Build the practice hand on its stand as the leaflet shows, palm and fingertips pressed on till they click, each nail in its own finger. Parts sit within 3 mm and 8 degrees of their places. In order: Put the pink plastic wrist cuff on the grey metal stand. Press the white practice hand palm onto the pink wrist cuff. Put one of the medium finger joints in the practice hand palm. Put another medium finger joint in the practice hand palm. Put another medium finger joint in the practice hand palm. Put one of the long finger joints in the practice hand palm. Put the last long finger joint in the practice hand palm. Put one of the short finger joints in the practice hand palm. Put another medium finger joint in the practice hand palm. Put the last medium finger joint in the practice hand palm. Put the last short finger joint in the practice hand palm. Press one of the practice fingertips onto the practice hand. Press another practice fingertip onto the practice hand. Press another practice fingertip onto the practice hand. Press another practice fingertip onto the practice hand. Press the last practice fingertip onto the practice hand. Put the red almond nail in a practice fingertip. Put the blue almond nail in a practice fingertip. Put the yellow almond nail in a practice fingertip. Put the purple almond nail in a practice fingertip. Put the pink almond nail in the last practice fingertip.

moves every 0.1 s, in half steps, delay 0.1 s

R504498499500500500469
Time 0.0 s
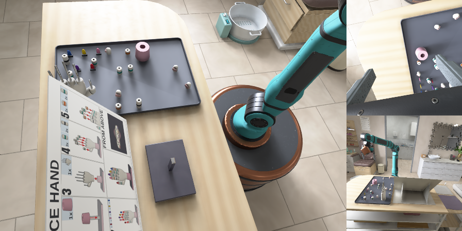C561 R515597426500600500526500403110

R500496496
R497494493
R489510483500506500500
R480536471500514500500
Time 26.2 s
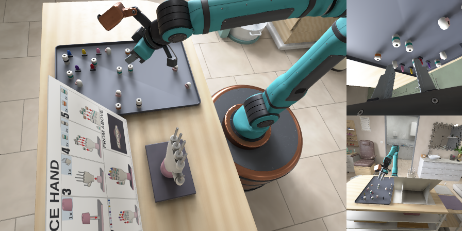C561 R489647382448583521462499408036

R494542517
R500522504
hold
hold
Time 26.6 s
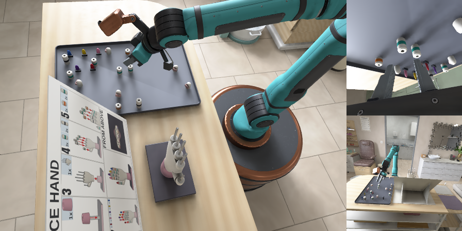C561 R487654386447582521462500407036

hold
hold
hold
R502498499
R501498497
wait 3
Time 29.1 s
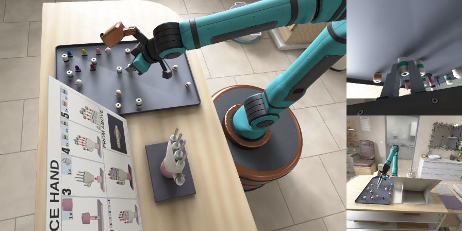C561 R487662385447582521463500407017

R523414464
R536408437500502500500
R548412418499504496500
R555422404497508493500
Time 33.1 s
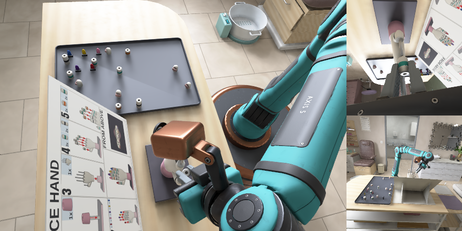C561 R527620282473582551412500453017

hold
hold
R501504504
R500510506
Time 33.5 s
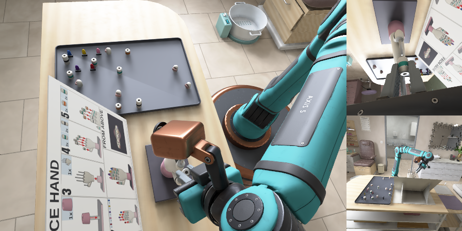C561 R527620281473582551412500453017

R500518506
R502524506
R503538503
R501548504
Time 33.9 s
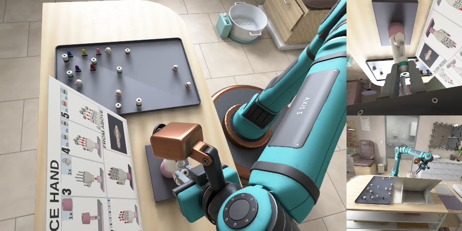C561 R527624282473582551412500453017

R501546504
R501534504
R501518504
hold
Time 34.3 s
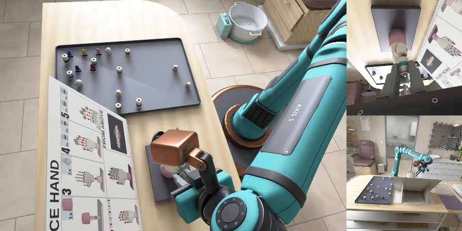C561 R527631282473582551412500453017

hold
hold
R501498504500500500519
hold
hold
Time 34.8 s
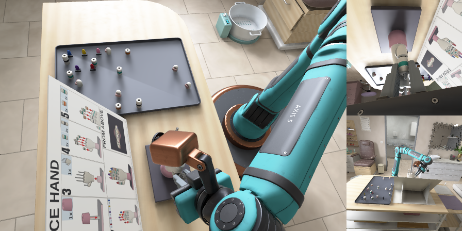C561 R527632282473582551412500453020

hold
R503494501
R503476501
R500454500
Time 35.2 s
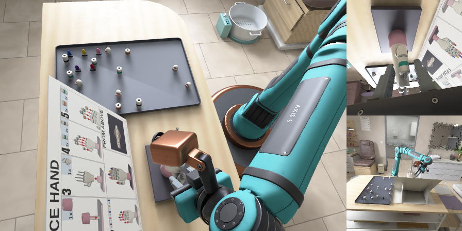C561 R527632282473582551412500453036

R485432495
R467424487
R439444470493502498500
R416474459487502494500
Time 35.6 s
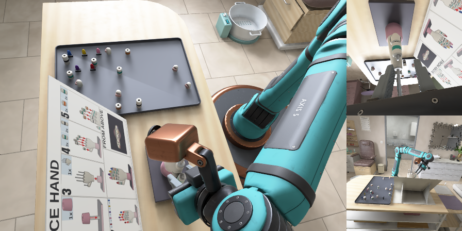C561 R524621280473582551412500453036

R403506475479502491500
R403524505475504490500
R417532551470506490500
R430532587470508490500
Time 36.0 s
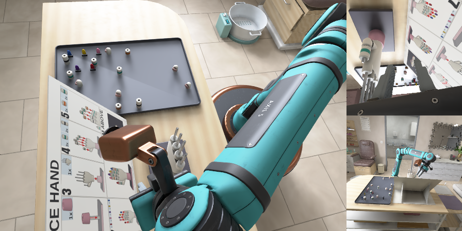C561 R506623278480590539411499455036

R444532611473508491500
R453530623479508495500
R461528628481508496500
R466526631484508498500
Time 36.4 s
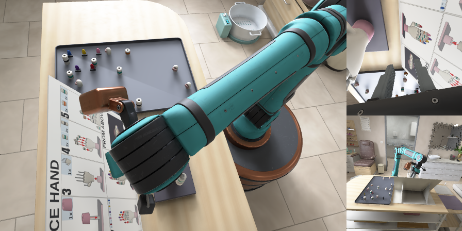C561 R498628295485595528409498459036

R471524633485508495500
R474524634485508495500
R476524633485510495500
R476524633486510497500
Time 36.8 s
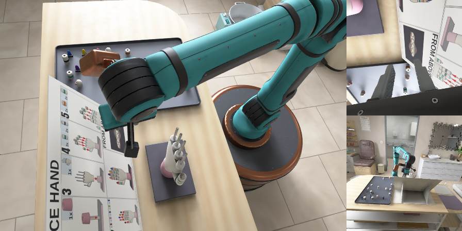C561 R492634320490598518406497465036

R477522635486510497500
R476524633487510494500
R476526633487510494500
R476526633487508494500
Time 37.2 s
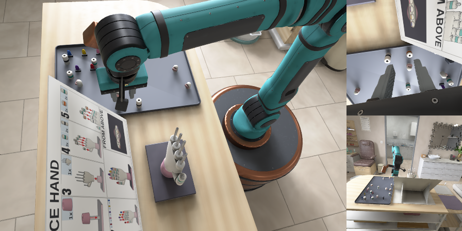C561 R488638340494599511405498470036

R478528633487508494500
R477530631487508494500
R476536629490508495500
R476540623492506497500
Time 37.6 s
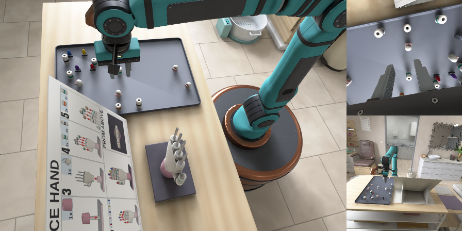C561 R483643362498600503403499475036

R480546606
R485548585
R492544552500502500500
R497536525
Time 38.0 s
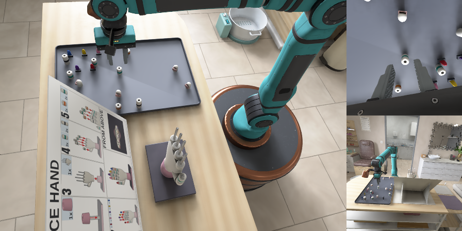C561 R479651380500600500403500477036

R501522508
hold
R502500499
hold
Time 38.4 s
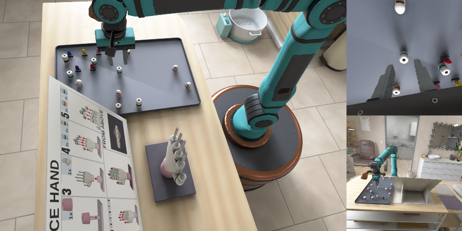C561 R479655382500600500403500477036

hold
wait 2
R503498497
hold
hold
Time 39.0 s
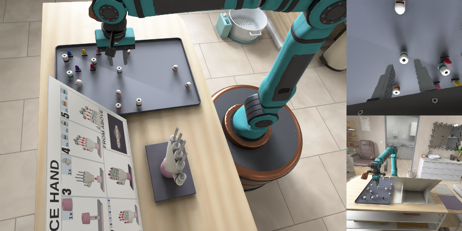C561 R479655382500600500403500477036

hold
hold
R504516499
R504534499
R504546499
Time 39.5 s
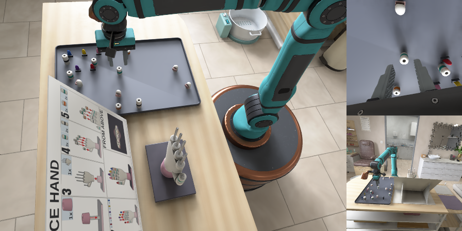C561 R479656381500600500403500477036

R502544499
R502532499
R502522499
R502510499
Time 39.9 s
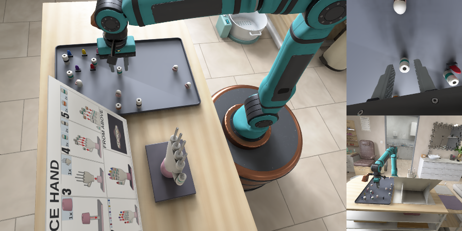C561 R479664381500600500403500477036

hold
hold
R502498499500500500473
hold
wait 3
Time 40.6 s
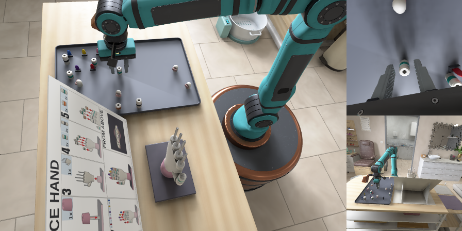C561 R479665381500600500403500477036

hold
hold
hold
R502494499
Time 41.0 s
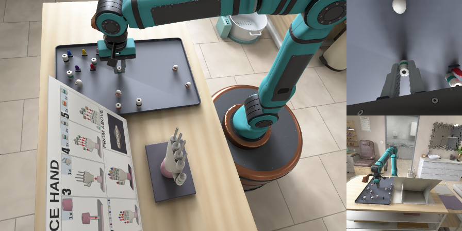C561 R479665381500600500403500477016

R503478497
R506456493
R512428481
R521408464
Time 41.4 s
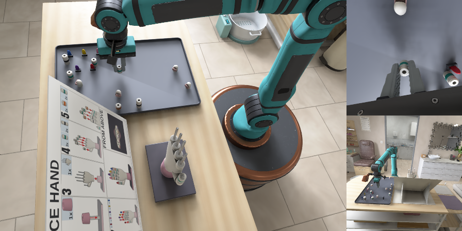C561 R479661381500600500403500477016

R532398445
R539398429
R546404418
R550410412
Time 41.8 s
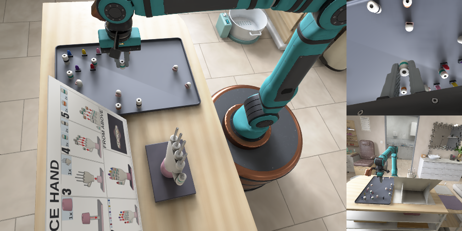C561 R485645371499600500403500477016

R552416407
R554422405
R557426401
R556430400
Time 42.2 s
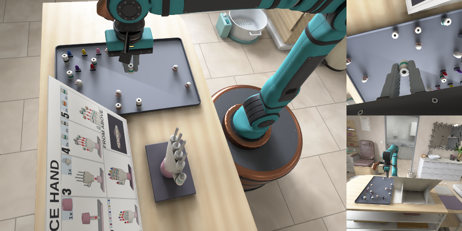C561 R493631356499600501403500477016

R558432399
R557434397
R559436396
R559438396
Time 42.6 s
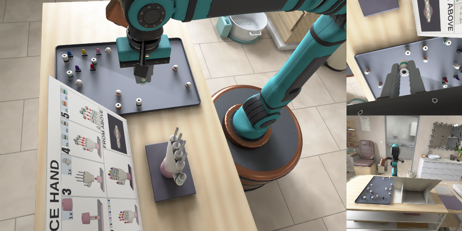C561 R503619338499600501403499478016

R559440396
R561442396
R559446396
R558452399
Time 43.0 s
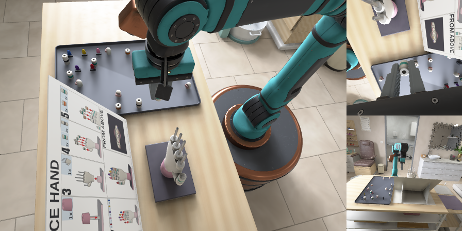C561 R514608318499600501403499478016

R551466410
R542482424
R528500449
R517514472
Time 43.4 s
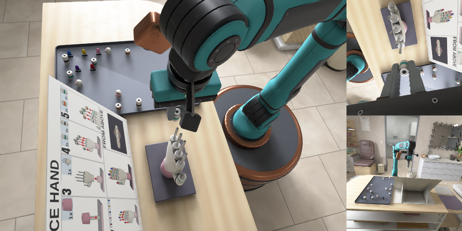C561 R521604306499600500403500477016

R507514491
hold
hold
hold
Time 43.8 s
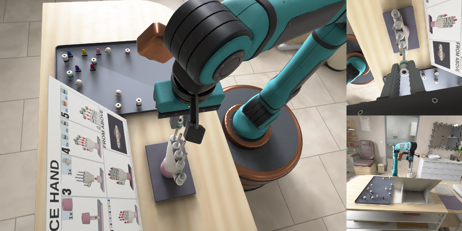C561 R523606303500600500403500477016

hold
hold
hold
R501498504
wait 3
R503502501
R503510501
R503516501
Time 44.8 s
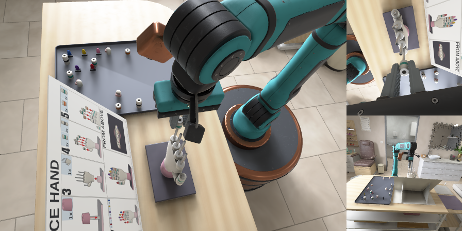C561 R523607304500600500403500477016

R501522502
R501538502
R501554502
R501562502
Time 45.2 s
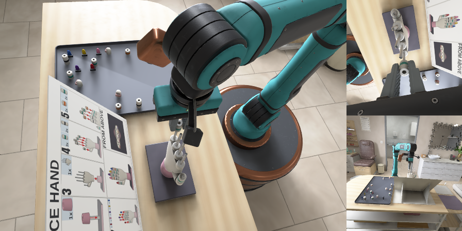C561 R523611303500600500403500477016

R501558502
R501544504
R501530502
R501516502
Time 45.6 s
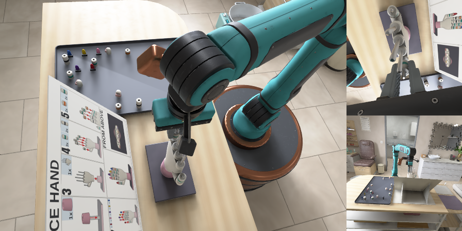C561 R523621303500600500403500477016

R501506502
hold
hold
hold
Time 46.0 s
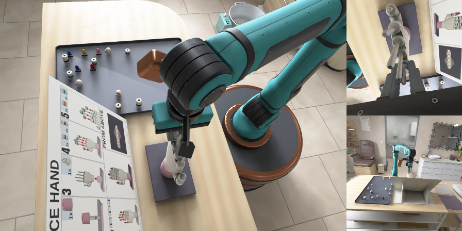C561 R523623303500600500403500477016

R501498504500498500519
hold
hold
R503496501
R503486503
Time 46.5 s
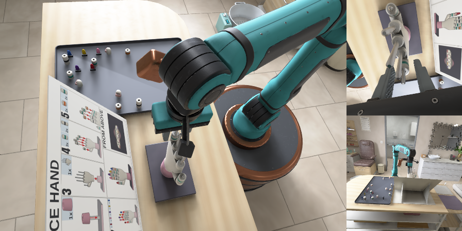C561 R523623304500600500403500477035

R500470506
R499456526
R494450556
R486462587
